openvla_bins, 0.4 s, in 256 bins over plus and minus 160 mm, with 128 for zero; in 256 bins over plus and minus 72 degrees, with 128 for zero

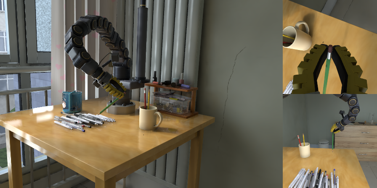R -74 -7 852, 73 62 29, -20 60 -77, 5. Camera 347, 4 -98 -18

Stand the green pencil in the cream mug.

157 72 185 111 124 73 15
